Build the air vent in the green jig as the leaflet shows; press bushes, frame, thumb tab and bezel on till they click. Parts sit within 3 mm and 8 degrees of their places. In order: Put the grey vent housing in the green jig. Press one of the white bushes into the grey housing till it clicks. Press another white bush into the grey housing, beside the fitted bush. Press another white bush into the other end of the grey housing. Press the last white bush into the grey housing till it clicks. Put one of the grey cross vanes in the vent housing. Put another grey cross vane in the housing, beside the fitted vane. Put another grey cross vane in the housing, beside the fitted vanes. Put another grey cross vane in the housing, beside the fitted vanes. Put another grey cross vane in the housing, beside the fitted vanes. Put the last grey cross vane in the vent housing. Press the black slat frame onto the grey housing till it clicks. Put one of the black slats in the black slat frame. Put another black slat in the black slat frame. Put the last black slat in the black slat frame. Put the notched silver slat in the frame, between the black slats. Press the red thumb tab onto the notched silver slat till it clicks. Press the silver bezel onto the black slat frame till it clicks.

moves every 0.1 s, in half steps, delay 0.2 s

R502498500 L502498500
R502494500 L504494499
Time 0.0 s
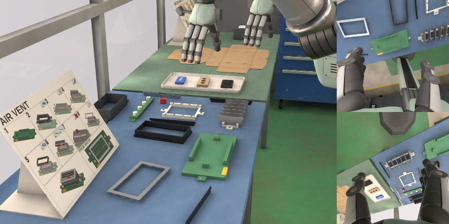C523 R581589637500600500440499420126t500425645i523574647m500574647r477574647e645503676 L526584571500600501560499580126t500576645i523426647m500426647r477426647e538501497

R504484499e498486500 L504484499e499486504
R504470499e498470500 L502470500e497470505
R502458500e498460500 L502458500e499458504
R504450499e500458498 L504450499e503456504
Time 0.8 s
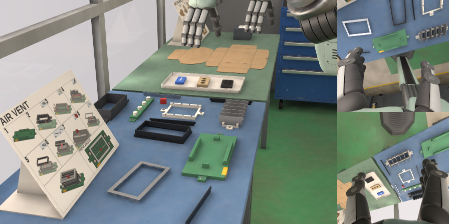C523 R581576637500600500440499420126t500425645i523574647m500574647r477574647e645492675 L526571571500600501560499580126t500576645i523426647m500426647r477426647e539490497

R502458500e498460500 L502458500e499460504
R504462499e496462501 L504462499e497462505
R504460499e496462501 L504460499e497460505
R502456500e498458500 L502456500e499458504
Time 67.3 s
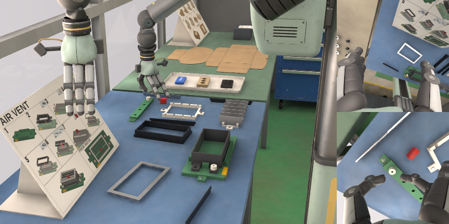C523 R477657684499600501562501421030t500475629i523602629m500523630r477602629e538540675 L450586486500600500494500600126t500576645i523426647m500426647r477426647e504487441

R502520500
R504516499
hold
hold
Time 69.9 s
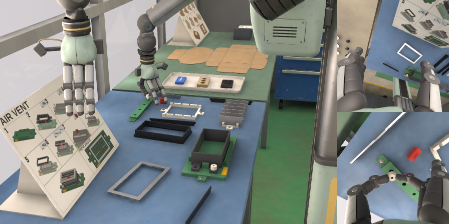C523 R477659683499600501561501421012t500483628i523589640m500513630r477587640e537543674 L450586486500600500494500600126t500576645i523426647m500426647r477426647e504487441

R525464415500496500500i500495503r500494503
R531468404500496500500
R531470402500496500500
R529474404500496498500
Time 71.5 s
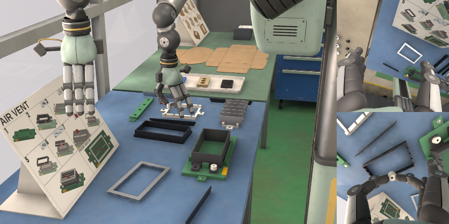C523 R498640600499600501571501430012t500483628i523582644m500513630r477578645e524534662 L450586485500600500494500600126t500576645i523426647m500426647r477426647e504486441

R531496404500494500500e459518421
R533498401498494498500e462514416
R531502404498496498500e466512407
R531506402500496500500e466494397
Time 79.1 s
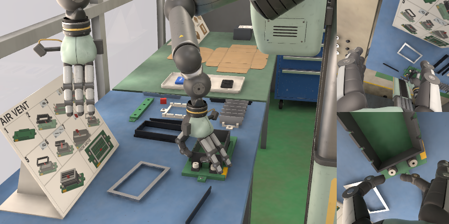C523 R517655535499600500579501438030t500475628i523599633m500523631r477597634e509557602 L450586485500600500494500600126t500576645i523426647m500426647r477426647e504486441

R502460502i500503497r500502498e488450492
R502472502r500501499e492464493
R502484502i500503497
hold
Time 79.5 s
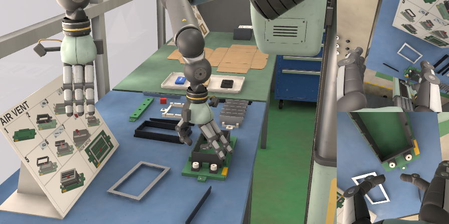C523 R517646535499600500578501438030t500475629i523600631m500523631r477602630e507547601 L450586485500600500494500600126t500576645i523426647m500426647r477426647e504486441

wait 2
R502498502
Rt500499502i500502498m500502502r500499501
Rt500488511i500496503m500513510r500492506
Rt500472517i500486510m500531517r500482513
Rt500461514i500479512m500539514r500476515
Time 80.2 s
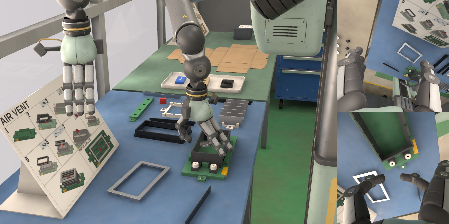C523 R517644535499600500578501438031t500475630i523600632m500523631r477602629e506544601 L450586485500600500494500600126t500576645i523426647m500426647r477426647e504486441

Rt500462506i500485508m500533506r500479512
hold
Rt500486497i500495501m500511498
hold
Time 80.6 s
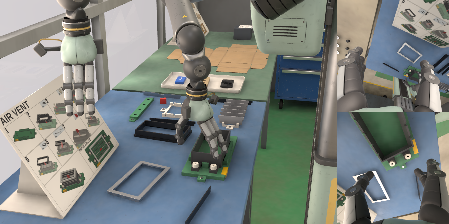C523 R517644535499600500578501438107t500438647i523579645m500563648r477580644e506544601 L450586485500600500494500600126t500576645i523426647m500426647r477426647e504486441

Rt500497499r500499500
R504496509t500502500i500496501m500497500r500496500
R504492522500504500500t500507500i500493500m500492500r500493500
R504490540500510500500t500510500i500490500m500490500r500491500e495484536
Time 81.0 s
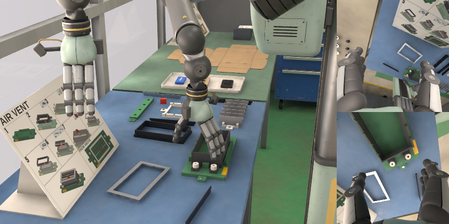C523 R517644535499600500578501438126t500425645i523574646m500574647r477574647e506544601 L450586485500600500494500600126t500576645i523426647m500426647r477426647e504486441

R509492562498514498500t500511500i500490500m500490500r500490500e495470552
R509494582498520498500t500509500i500490500m500490500r500490500e497474576
R510496596497524496500t500508500i500490500m500489500r500490500e506488597
R511498602497524496500t500506500i500489500m500489500r500490500
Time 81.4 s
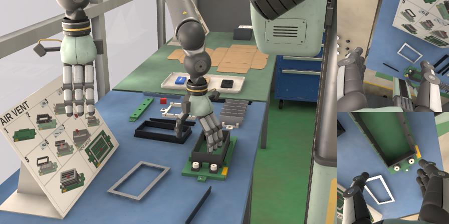C523 R517643543499600500574501433110t500435645i523563647m500563647r477564647e505541608 L450586485500600500494500600126t500576645i523426647m500426647r477426647e504486441

R511498604498524498500t500506500i500489500m500489500r500490500
R511500604498526498500t500506500i500489500m500489500r500490500
R511500602497526496500t500507500i500488500m500489500r500489500
R511500604497526496500t500509500i500488500m500489500r500489500
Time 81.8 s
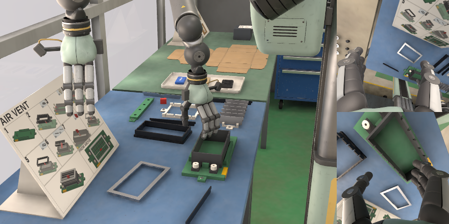C523 R520642565501600498561498420089t500443646i523551647m500549647r477551647e509539632 L450586485500600500494500600126t500576645i523426647m500426647r477426647e504486441

R509500602498526498500t500509500i500488500m500489500r500489500
R510502606498526498500t500510500i500489500m500488500r500489500
R512504606498526498500t500510500i500489500m500488500r500489500
R511504602498524498500t500510500i500488500m500488500r500488500
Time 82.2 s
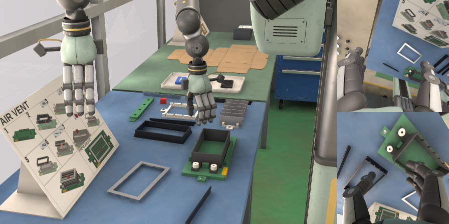C523 R522643587502600495543495410068t500451646i523537647m500536647r477538647e521538657 L450586485500600500494500600126t500576645i523426647m500426647r477426647e504486441

R511502602498524498500t500509499i500488499m500488499r500488499
R511502604498526500500t500510499i500488499m500489499r500488499
R509504604496526501500t500511500i500495500m500494500r500494500
R509504602496526499500t500512500i500496500m500496500r500495500e605486552
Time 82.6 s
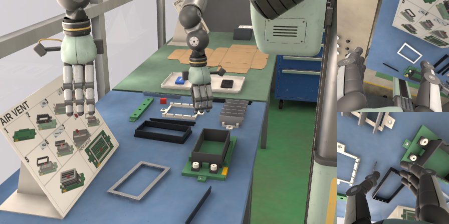C523 R524643608502600493528493404046t500460646i523525647m500524647r477527647e542536678 L450586485500600500494500600126t500576645i523426647m500426647r477426647e504487441

R509504602498526498500t500512500i500497500r500495500e596486539
R509504604498526500500t500512500m500498500r500496500e596490531
R511506600498524500500t500504498m500497499r500497499e588496522
R509504600498524500500t500514494i500492497m500492497r500492497e581496516
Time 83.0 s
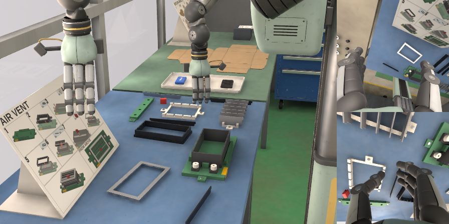C523 R526644634501599490505490401024t500474645i523516646m500516647r477517647e566534690 L450586486500600500494500600126t500576645i523426647m500426647r477426647e504486441

R509504600498526500500t500503500i500500501m500500501r500499500e570496510
R509506590498524500500t500502501i500501501m500502501r500502501e554498505
R508506576498520500500t500497502i500502501m500503501r500502501e544500503
R506504560498514500500t500509496i500495498m500495498r500495498e525498501
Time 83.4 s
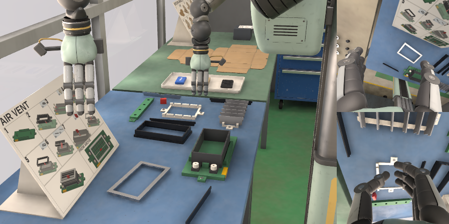C523 R529646656498599488486487402008t500485642i523511645m500511645r477511645e585532694 L450586486500600500494500600126t500576645i523426647m500426647r477426647e504486441

R503504544498510500500t500501501i500501500m500501500r500501500
R504502528500508500500r500502501
R504500509
hold
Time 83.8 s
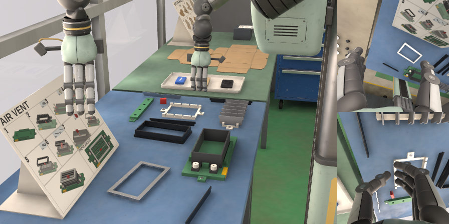C523 R530647670496599486475485404006t500487643i523511645m500511645r477511645e592532694 L450586486500600500494500600126t500576645i523426647m500426647r477426647e504486441

hold
hold
hold
R500498498
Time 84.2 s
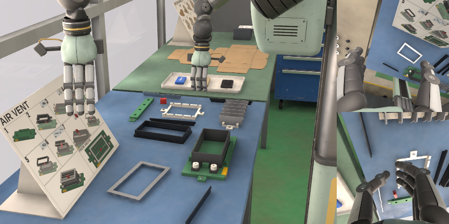C523 R530647672496599486473486405012t500484645i523514646m500514646r477514647e593532694 L450586486500600500494500600126t500576645i523426647m500426647r477426647e504486441

hold
R502500498
hold
hold
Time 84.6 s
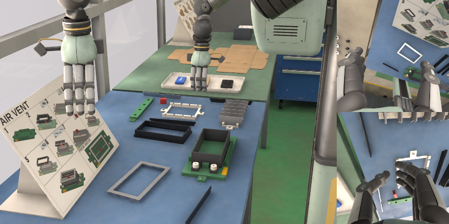C523 R530647672496599486473486405012t500484645i523514646m500514646r477514647e592532694 L450586486500600500494500600126t500576645i523426647m500426647r477426647e504486441

B499501500
B495506500
B487515500
B478525500
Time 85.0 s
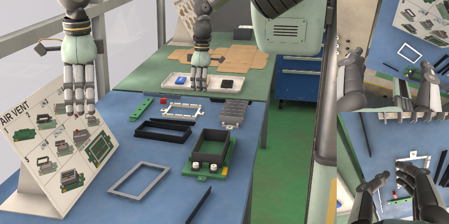C523 R530648671496599486473486405012t500484645i523514646m500514646r477514647e592532694 L450586485500600500494500600126t500576645i523426647m500426647r477426647e504486441

B470533500
B465539500
B462544499
B460546499
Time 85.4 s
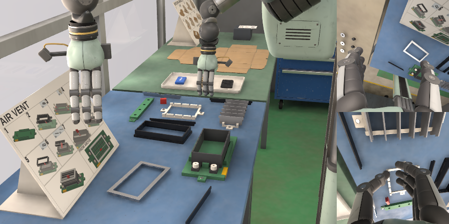C523 R537647657496599486473486405012t500484645i523514646m500514646r477514647e599532682 L457586471500600500494500600126t500576645i523426647m500426647r477426647e510487428

B461544499
R498500502 B465540500
B470534500
B477527500
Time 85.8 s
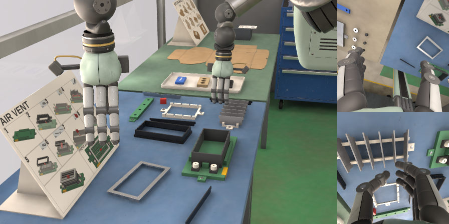C523 R549647633496599486473486405012t500484645i523514646m500514646r477514647e610533658 L468586447500600500494500600126t500576645i523426647m500426647r477426647e520486406

B485517500
hold
hold
hold
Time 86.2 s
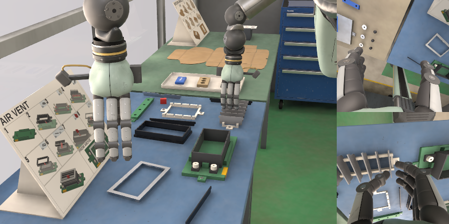C523 R554647620496599487473486405012t500484645i523514646m500514646r477514647e616532644 L474586434500600500494500600126t500576645i523426647m500426647r477426647e527486392

hold
hold
hold
hold
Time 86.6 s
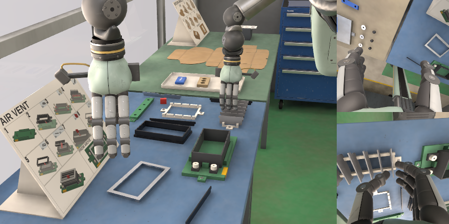C523 R553648622496599486473485405012t500484645i523514646m500514646r477514647e616532644 L473586437500600499494501600126t500576645i523426647m500426647r477426647e527486391

hold
hold
hold
R504512499
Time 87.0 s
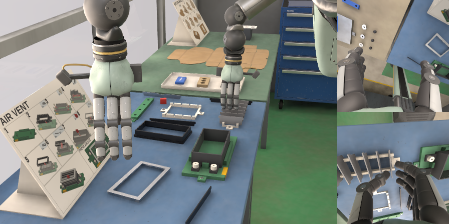C523 R554647621496599486473486405012t500484645i523514646m500514646r477514647e616532644 L474586435500600500494500600126t500576645i523426647m500426647r477426647e527486391

R505524497e489514498
R505534495
R505538497
R502532498
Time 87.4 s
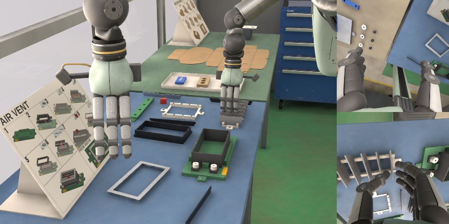C523 R554651621496599486473486405012t500484645i523514646m500514646r477514647e616534644 L473586436500600500494500600126t500576645i523426647m500426647r477426647e527486391

R502522500
R502510500
hold
hold
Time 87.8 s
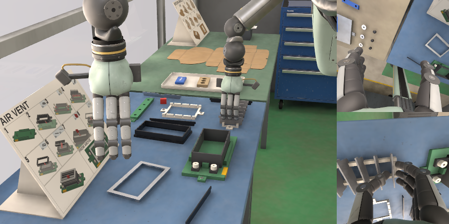C523 R555658621496599486473486405012t500484645i523514646m500514646r477514647e612536643 L473586436500600500494500600126t500576645i523426647m500426647r477426647e527486391

Rt500502500i500499500m500499500r500498500
Rt500505500i500496500m500496500r500495500
Rt500505500r500495500
Rt500505500i500495500m500496500r500495500
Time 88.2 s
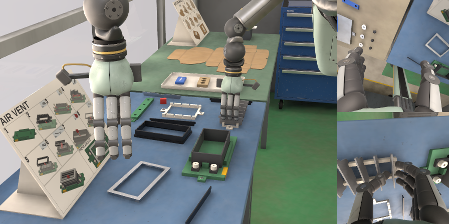C523 R555658621496599486473486405012t500484645i523514646m500514646r477514647e612536643 L474586436500600500494500600126t500576645i523426647m500426647r477426647e527486391

Rt500505500i500495500m500496500r500495500
Rt500505500i500495500m500496500r500495500
Rt500501500i500495500m500495500r500499500
Rt500502499i500499500m500499500r500498499
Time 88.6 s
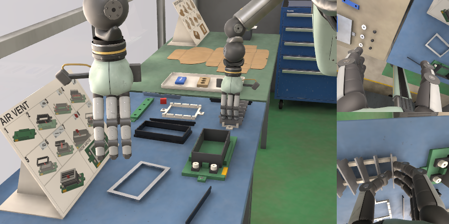C523 R554658621496599486473486405001t500490645i523509647m500509646r477508647e612536643 L473586436500600500494500600126t500576645i523426647m500426647r477426647e527486391

Rt500506497i500498499m500499499r500496498
Rt500510496i500497498m500498499r500495498
Rt500510495i500496498m500497498r500495498
hold
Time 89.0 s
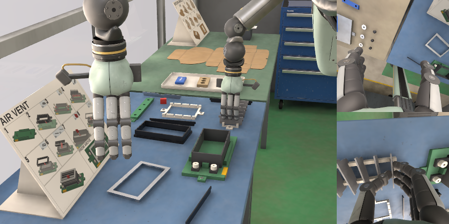C523 R554658621496599486473486405000t500490645i523508647m500508647r477507647e612536643 L473586436500600500494500600126t500576645i523426647m500426647r477426647e527486391

R502496498i500495498m500496498r500494498
R502486498
R502472498
R498458490
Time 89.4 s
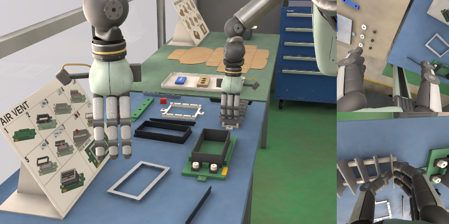C523 R555657621496599486473486405000t500491645i523508647m500508646r477507647e612536643 L473586436500600500494500600126t500576645i523426647m500426647r477426647e527486391

R493452477
R486454454
R477458431
R472466416
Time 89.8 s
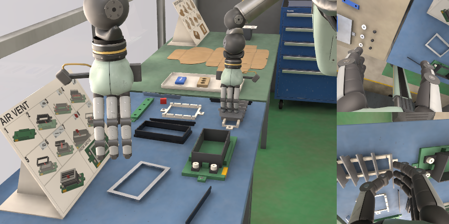C523 R553648617496599486473486405000t500491645i523508647m500508646r477507647e615534644 L474586436500600500494500600126t500576645i523426647m500426647r477426647e527486391

R469474410e436498495
R469482410e425496491
R469486410e419500486
R471490408498500500500e416506479
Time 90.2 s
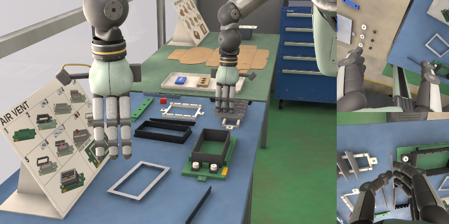C523 R546642599496599486473486405000t500491645i523508647m500508646r477507647e606534643 L473586436500600500494500600126t500576645i523426647m500426647r477426647e527486391

R471492408e413506473
R468494407e410508468
R469496408e407510458
R468498407e409508454
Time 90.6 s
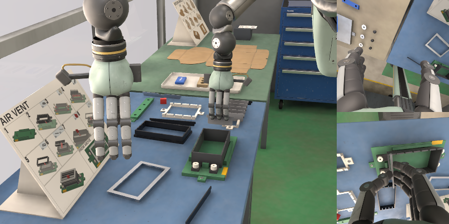C523 R538640579496599486473485405000t500491645i523508647m500508646r477507647e588534639 L474586436500600500494500600126t500576645i523426647m500426647r477426647e527486391

R471500408
R472502416
R474504424
R479504439
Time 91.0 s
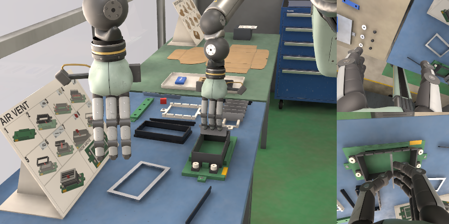C523 R531640559496599486473485405000t500491645i523508647m500508646r477507647e568536629 L473586435500600500494500600126t500576645i523426647m500426647r477426647e527486391

R486506454
R492512473
R498516492
R504512501
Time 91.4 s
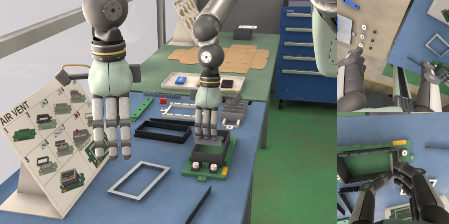C523 R526642546496599486473485405000t500491645i523508647m500508646r477507647e556540619 L473586435500600500494500600126t500576645i523426647m500426647r477426647e527486391

hold
R502498502
hold
Rt500508497i500494497
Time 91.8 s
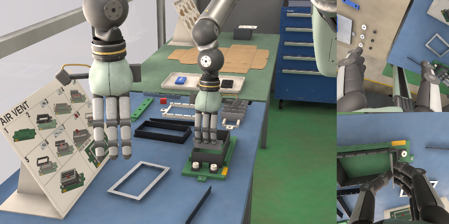C523 R526644546496599486473485405000t500491645i523508647m500508646r477507647e555542618 L473586435500600500494500600126t500576645i523426647m500426647r477426647e527486391

hold
hold
R503498504
hold
R503500504
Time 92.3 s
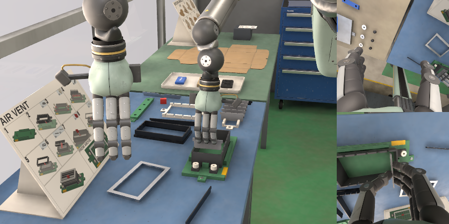C523 R526644546496599486473485405000t500491645i523507646m500507646r477507647e555542618 L473586435500600500494500600126t500576645i523426647m500426647r477426647e527486391

R502500502
hold
hold
R504500501
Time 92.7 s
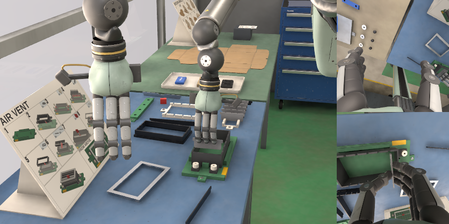C523 R526644546496599486473485405000t500491645i523507646m500507646r477507647e555542618 L473586435500600500494500600126t500576645i523426647m500426647r477426647e527486391

R505506503
R505518503
R502524502e494508491
R502522500e494508491
R502516500
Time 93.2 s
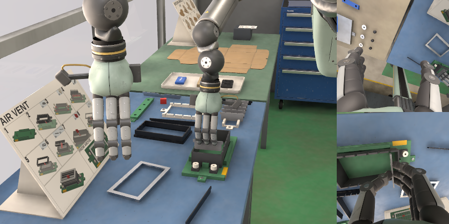C523 R526646546496599486473485405000t500491645i523507646m500507646r477507647e555543618 L473586435500600500494500600126t500576645i523426647m500426647r477426647e527486391

R502512502
R502508502
R504508499
R502508500
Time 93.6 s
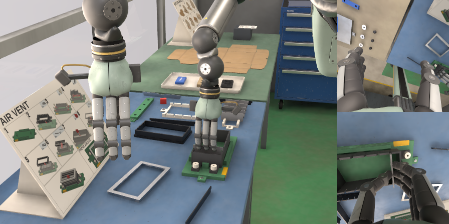C523 R526650546496599486473485405000t500491645i523507646m500507646r477507647e555545617 L473586435500600500494500600126t500576645i523426647m500426647r477426647e527486391

R502510502
R502510502i500496498m500497499r500493497
hold
hold
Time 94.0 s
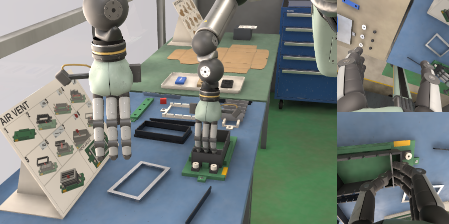C523 R526652546496599486473485405000t500491645i523507646m500507646r477507647e555546617 L473586435500600500494500600126t500576645i523426647m500426647r477426647e527486391

hold
Rt500504498i500498499m500498499r500497498
R502496502t500499500i500499500m500499500r500499500
Ri500501500m500501500r500501500
hold
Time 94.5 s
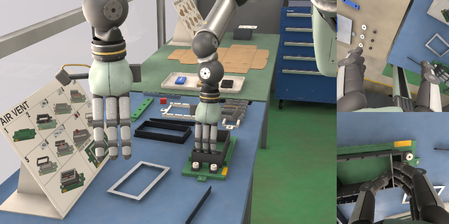C523 R526653546496599486473485405000t500491645i523508646m500508646r477507647e555547617 L473586435500600500494500600126t500576645i523426647m500426647r477426647e527486391

Rt500499500i500501500m500502500r500501500
R502496502i500502500r500501500
R502486502t500495500i500505500m500505500r500505500
R503476504i500505500m500505500r500506499
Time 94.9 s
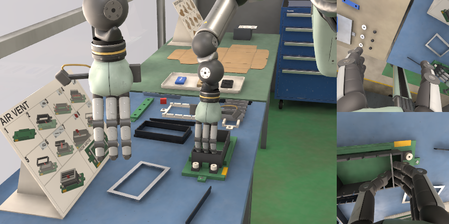C523 R526653546496599486473485405002t500489645i523509646m500509646r477508647e555546617 L473586435500600500494500600126t500576645i523426647m500426647r477426647e527486391

R510472518
R516470538
R525476562
R534482583e565474556
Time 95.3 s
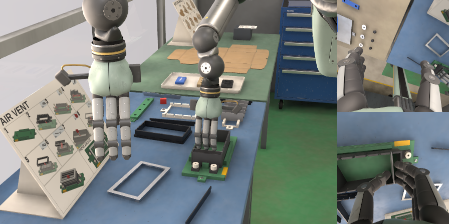C523 R527649548495599486473485405011t500485645i523513646m500514646r477513647e556544619 L473586435500600500494500600126t500576645i523426647m500426647r477426647e527486391

R536490595e575476556
R534494595e580482551
R536498595
R536500593
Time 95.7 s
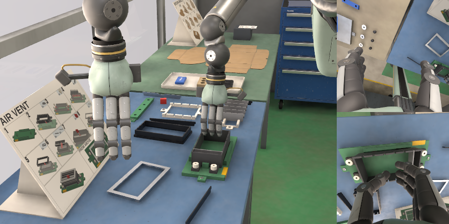C523 R533645564495599486473485405012t500484645i523514646m500514646r477515647e570538631 L473586435500600500494500600126t500576645i523426647m500426647r477426647e527486391

R536502595
R536504595
R536506595
R534506595502502500500e568488514
